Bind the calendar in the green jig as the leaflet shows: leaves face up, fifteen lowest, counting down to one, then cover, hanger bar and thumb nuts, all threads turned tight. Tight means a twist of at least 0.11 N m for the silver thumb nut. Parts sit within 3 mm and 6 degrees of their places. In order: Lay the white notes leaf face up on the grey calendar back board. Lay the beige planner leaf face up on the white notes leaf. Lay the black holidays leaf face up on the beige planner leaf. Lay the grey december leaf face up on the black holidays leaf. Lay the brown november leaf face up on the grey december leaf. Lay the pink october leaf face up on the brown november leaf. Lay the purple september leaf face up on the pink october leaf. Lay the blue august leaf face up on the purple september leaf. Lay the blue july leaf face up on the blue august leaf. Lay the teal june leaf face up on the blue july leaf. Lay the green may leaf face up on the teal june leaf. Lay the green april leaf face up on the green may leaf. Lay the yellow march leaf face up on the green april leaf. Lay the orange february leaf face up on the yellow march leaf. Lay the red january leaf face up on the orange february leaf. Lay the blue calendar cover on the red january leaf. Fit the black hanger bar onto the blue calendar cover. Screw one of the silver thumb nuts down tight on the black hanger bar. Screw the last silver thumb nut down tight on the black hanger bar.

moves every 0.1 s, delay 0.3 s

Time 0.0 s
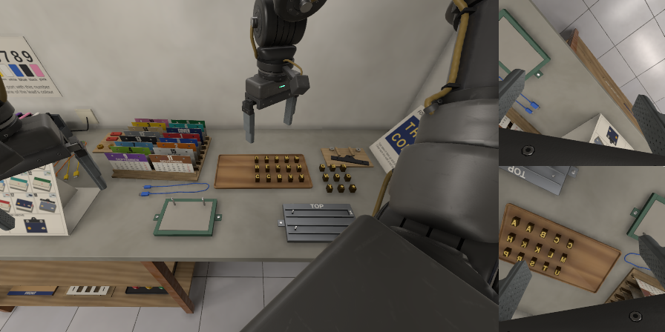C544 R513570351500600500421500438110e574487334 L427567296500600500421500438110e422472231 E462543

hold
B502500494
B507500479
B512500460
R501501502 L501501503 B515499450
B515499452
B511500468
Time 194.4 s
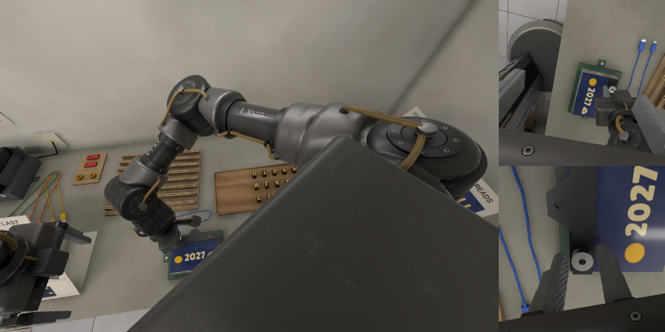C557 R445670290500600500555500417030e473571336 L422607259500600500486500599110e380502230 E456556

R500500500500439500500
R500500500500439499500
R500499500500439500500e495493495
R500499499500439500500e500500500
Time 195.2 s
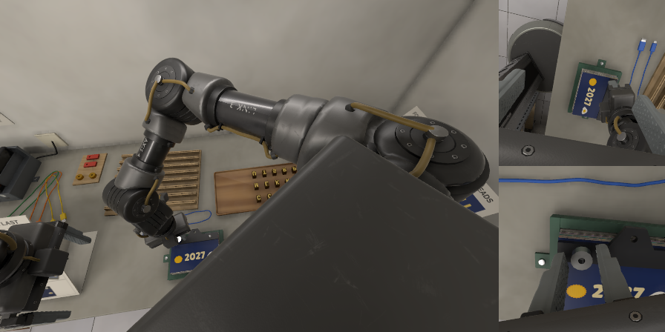C557 R445670290500600500578500562030e469564333 L422606259500600500486500599110e380502230 E456556

R500500500500439500500e499499499
R500500500500439500500e501501501
R501500500500438500500e500499500
R501500500500439500500e500500500
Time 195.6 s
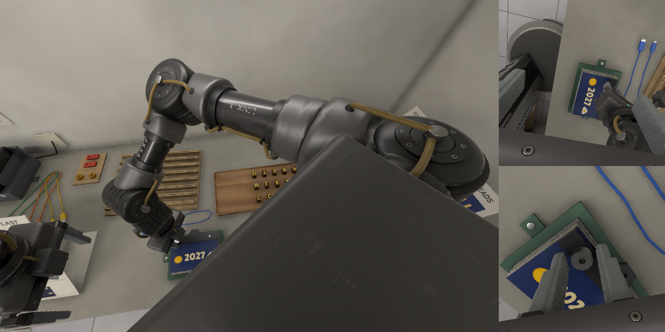C557 R445670290500600500507500600030e468563333 L422606259500600500486500599110e380502229 E456556

R500500500500438500500e499499499
R500500500500439500500e500501500
R500499500500439500500e500499500
R501500500500439500500e501501501
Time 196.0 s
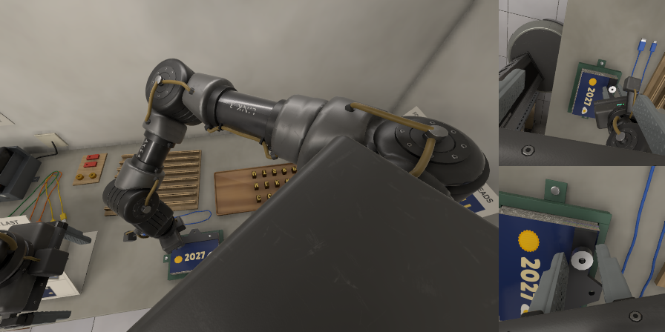C557 R445670290500600501431499573030e468563333 L422606259500600500486500599110e380502229 E456556

R500500500500443500500e500500500
R501500500500462500500
R500499500500483500500
hold
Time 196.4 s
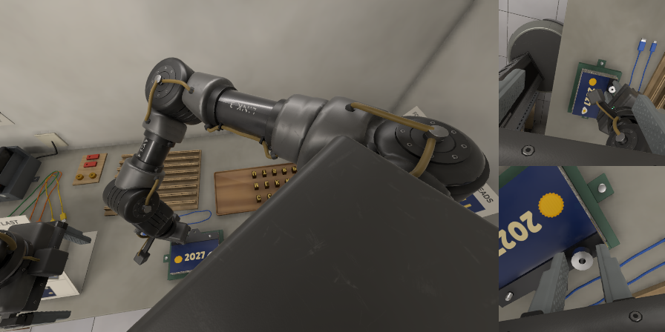C557 R445670290499600500400499499030e469563333 L422606259500600500486500599110e380502230 E456556

hold
hold
R500500500500477500500
R500500500500458500480
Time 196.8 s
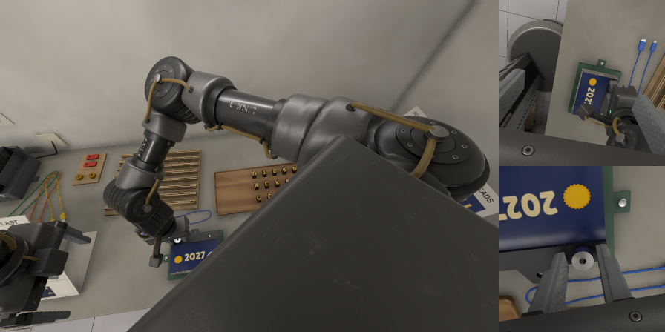C557 R445670290499600500403500475030e468563333 L422606259500600500486500599110e380502229 E456556

R500500500500463500500
hold
hold
R500500500500504500500
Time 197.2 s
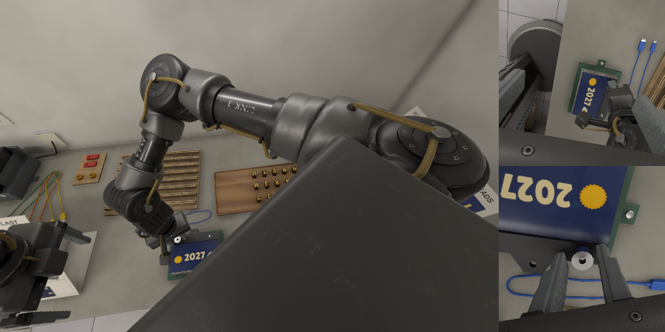C557 R445670290499600500420499440020e467560331 L422606259500600500486500599110e380502229 E456556

R500500500500523500500
R500500500500544500500
R500500500500558500500
R500500500500561500500
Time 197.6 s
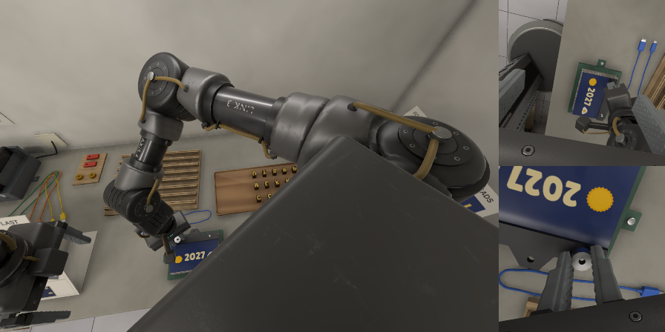C557 R445670290499600500415500447019e467561332 L422606259500600500486500599110e380502229 E456556

R500500500500561500500
R500500500500561500500
R500500499500561500500
R500500499500561500500
